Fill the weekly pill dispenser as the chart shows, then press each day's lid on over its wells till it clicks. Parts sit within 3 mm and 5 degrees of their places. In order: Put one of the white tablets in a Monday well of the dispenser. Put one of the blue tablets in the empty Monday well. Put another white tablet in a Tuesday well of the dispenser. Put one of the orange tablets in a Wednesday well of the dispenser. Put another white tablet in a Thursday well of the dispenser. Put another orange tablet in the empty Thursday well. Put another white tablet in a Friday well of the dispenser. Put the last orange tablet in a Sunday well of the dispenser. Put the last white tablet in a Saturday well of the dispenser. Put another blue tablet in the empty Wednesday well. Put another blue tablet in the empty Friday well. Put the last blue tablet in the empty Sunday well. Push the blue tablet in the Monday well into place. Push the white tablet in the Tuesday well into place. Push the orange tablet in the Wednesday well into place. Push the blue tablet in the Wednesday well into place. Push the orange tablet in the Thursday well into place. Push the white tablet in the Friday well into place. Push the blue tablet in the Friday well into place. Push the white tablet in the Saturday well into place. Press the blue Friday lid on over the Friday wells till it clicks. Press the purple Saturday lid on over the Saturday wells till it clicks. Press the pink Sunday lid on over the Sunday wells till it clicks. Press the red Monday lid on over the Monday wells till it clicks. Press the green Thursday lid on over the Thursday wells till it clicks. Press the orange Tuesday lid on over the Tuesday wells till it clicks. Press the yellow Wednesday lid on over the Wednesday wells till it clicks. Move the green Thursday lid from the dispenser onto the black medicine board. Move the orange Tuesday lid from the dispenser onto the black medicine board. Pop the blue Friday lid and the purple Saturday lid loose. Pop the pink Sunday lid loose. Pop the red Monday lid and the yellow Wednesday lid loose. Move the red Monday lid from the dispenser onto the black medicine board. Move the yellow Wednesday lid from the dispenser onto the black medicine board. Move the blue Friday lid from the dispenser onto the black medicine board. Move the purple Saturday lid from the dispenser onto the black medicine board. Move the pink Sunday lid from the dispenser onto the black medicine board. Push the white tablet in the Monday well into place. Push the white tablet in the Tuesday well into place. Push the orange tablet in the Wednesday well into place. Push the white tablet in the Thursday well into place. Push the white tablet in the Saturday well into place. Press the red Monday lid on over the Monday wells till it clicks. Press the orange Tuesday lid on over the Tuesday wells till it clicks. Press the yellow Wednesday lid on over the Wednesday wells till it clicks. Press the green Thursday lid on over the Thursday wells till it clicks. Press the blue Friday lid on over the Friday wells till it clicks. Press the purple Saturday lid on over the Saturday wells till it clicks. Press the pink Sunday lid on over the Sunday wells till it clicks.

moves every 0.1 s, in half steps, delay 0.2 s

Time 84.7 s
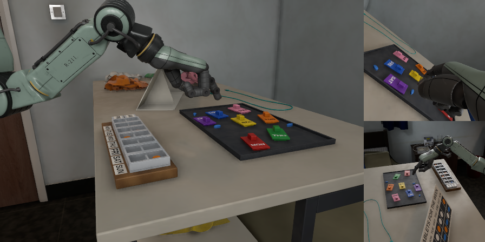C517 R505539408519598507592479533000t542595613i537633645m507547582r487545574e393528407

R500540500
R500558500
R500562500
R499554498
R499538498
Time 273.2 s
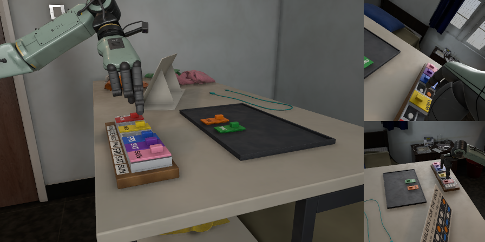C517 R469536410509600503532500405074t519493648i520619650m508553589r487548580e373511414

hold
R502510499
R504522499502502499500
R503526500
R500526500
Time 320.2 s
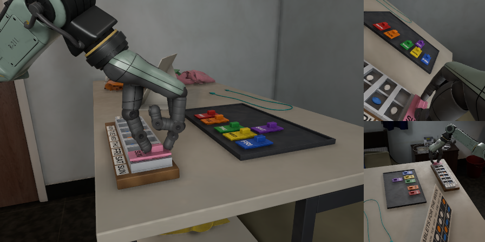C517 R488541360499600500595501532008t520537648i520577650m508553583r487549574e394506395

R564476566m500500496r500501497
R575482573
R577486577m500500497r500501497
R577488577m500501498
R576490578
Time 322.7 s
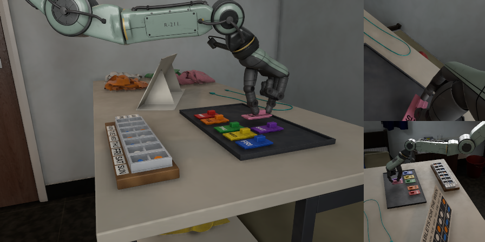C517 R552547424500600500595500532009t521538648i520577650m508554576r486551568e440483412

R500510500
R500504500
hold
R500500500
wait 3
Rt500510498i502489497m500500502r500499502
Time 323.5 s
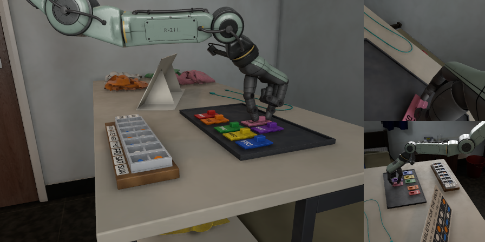C517 R552549424500600500595500532009t521538648i520577650m508554576r486551568e440483412

Rt499500500i500497499m500499509r500497507
Rt499494500i500503499m500499507r500499508
Rt499493500i500504500m499499510r500500508
Rt499494500i499505500r500499506
Rt500497500i500503500m500499504
Rm500500502
Rt500501500i500499500
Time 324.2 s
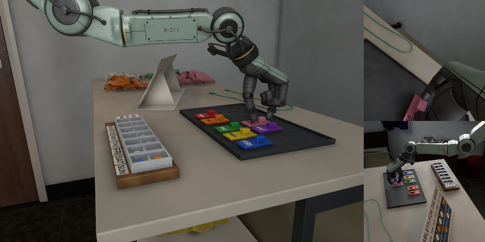C517 R552549424500600500595500532018t519530648i520582650m508552589r487548580e440483412

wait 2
R500490500
R498476497
R487468480500490500500
R473466462501480502500
R461462444501474502500
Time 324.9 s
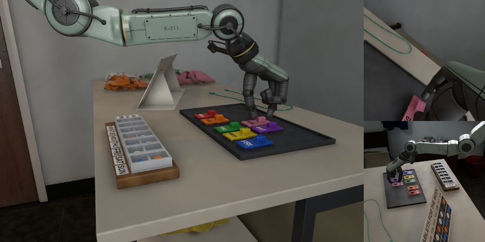C517 R552546424500600500594500533016t520531648i520581650m508552589r487548580e438484410

R453460430500468500500
R447460425501466502500
R445462423501464502500
R446464421500464503500
R446468421500464503500
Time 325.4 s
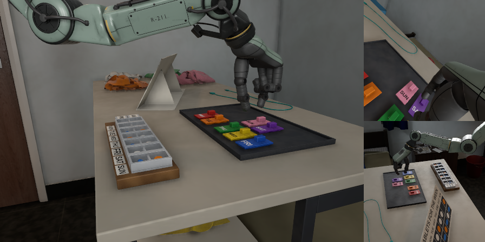C517 R540535407501600500582499557016t519531648i520581650m508552589r487548580e433488399

R445468419500464503500
R445470419500464503500
R445472419501464502500
R445476419501466502500
R448484424500468503500
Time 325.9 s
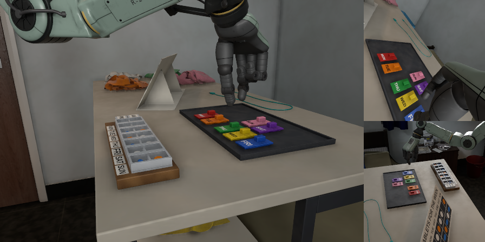C517 R525526385501600500558500581016t519531648i520581650m508552589r487548580e432485387

R454490434500472503500
R465500451500478503500
R477506467500484503500
R489504483
hold
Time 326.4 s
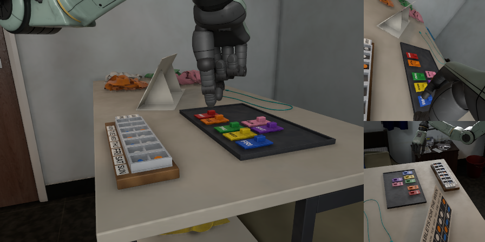C517 R512524368501600500536500593016t519531648i520581650m508552589r487548580e432481378

hold
hold
Rt505502501i499504501m500500501
Rt533515498i499529500m499501517r500499508
Rt556539483i503560489m497536554r498510539
Rt556560463i507572474m496598552r494559563
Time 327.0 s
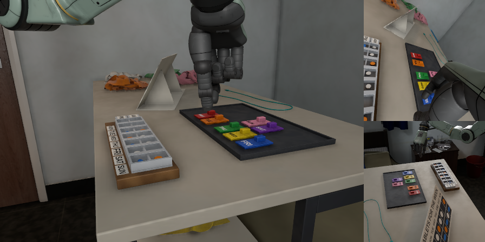C517 R512524366500600500534500594017t523532649i520584651m508552590r487548580e432481377

Rt526570449i513556471m498621516r491612537
Rt495558454m501590483r493609499
Rt483535472i507511490
Rt492511491i503501499m501507494
Rt496497506i503492508m500477514r501492506
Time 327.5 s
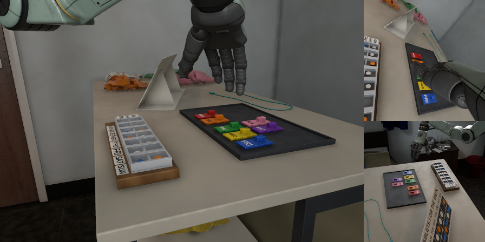C517 R512524366500600500534500594034t579617593i532666622m505674632r478659630e432481377

Rt492486517i503483515m500410517r504441523
Rt481479521i503470521m501377473r508389496
Rt472477516i502477515m501405432r508395446
Rt478485508i501484508r503440431
Rt488491504i500492503m500496469r500486456
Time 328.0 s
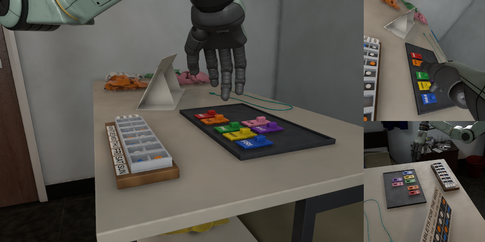C517 R512524366500600500534500594000t559606609i537644640m506564628r486577636e432481377

Rt497497500m500501491r501500487
Rt499497501r500501493
R501498512t500498500
R503492530502500499500r500501496
R496492554503502498500t499500500
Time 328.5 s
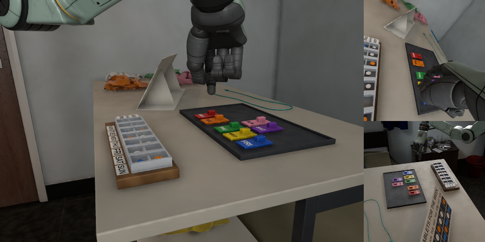C517 R512524367500600500534500594000t542594613i537632645m507549577r486545573e432481378

R480500572508504497500t499500500
R460510579512504496500
R445520576512504496500
R434528569512504496500
R428534561515504496500
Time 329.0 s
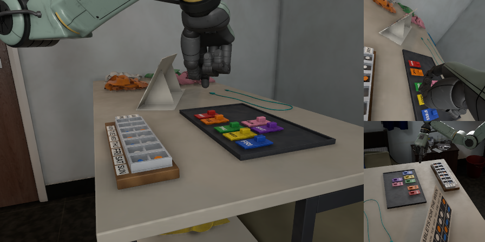C517 R506525384503600506537493593000t541593613i537632645m507549577r486545571e421493388

R423536555515504496500
R418538548512504496500
R417540539510504497500
R415544531
R416542519503500500500
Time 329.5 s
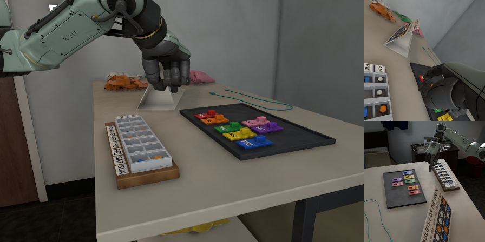C517 R486534400508598516540482590000t541593613i537632645m507549577r486545571e397507399

R423538509
R439530497
R456524489501500502500
R473514488
R488506494
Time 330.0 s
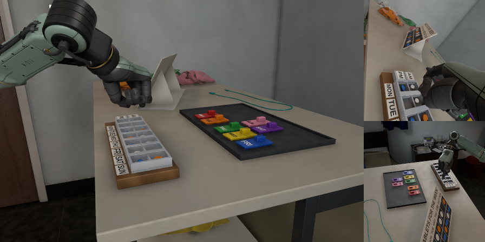C517 R466544403509598519541479589000t541593613i537632645m507549577r486545571e380511406

hold
hold
R503514500
R503526500
R502528499
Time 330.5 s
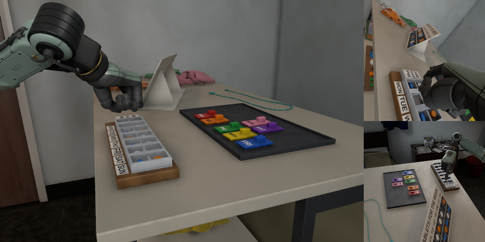C517 R463545402509598519541479589000t541593613i537632645m507549577r486545571e379511407

R500524500
R500518500
R500510500
R500504500
hold
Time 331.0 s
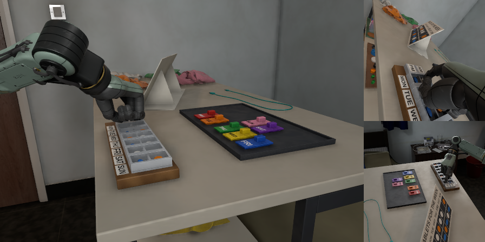C517 R463552402508598519541479589000t541593613i537633645m507549577r486545571e379511407

Ri500498501
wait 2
Ri499498501
R500502497
Ri499497501
hold
R502498499
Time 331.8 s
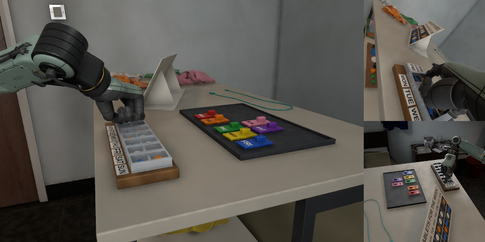C517 R463552402509598520541479589000t541593613i537633645m507549577r486545571e379511407

R500492500
R500480500
R500470497
R501472479500504500500i501501500
R502480460500510500500
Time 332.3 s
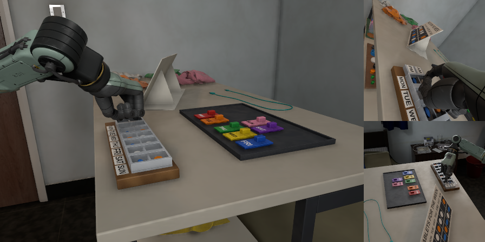C517 R464548401509598519541479589000t541593613i536630646m507549577r486545571e379511407

R504490456500510500500
R503496462500508500500i500501500
R501500479
hold
R500500500
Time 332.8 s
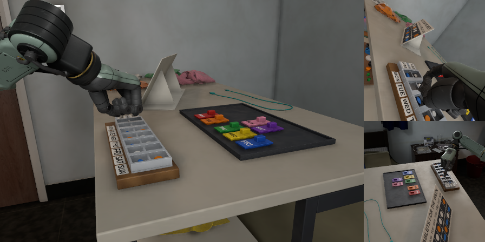C517 R464545392510598519547479586000t541593613i537632645m507549577r486545571e381510404

hold
R500502500
R500514500500502500500
R501524502
R501528502
R500524500
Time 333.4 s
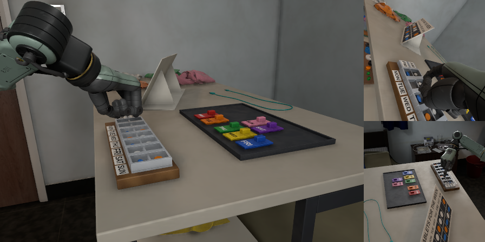C517 R464547392510598518548479585000t541593613i537632645m507549577r486545571e381510404

R500518500
R500510500
R503504500i500501499
R504502499
R506502501498500501500i500499500
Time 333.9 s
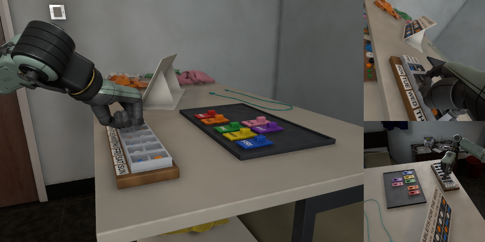C517 R464552392510598519548479585000t541593613i537633645m507549577r486545571e380510404

R506502501i500497501
R503498500
R500492500i499496501
R500480500
R500470497
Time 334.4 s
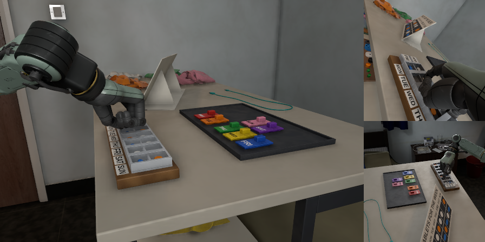C517 R466552392510598518548479585000t541593613i537633645m507549577r486545571e381510404

R507470479i500501500
R515478461
R517488456
R515496463
R508498478
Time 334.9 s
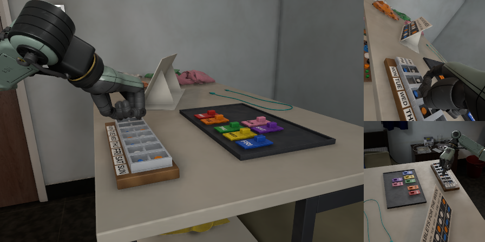C517 R468545385510598518548479585000t541593613i537631645m507549577r486545571e386509399

hold
hold
hold
R501514502
R501526502
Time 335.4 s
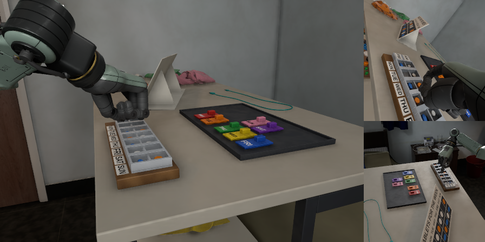C517 R469545382510598518548479585000t541593613i537631645m507549577r486545571e388508397

R500528503
R500524500499500498500
R500518500
R500510500
R499504498
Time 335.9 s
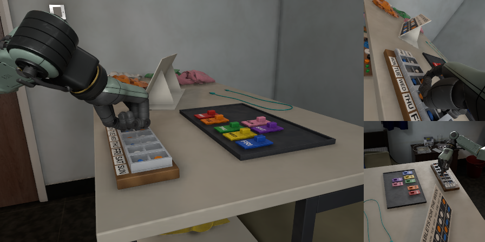C517 R469551383510598518548479585000t541593613i537631645m507549577r486545571e387509398

hold
R497502500
R496502498
R499498498
R500492500i500498501
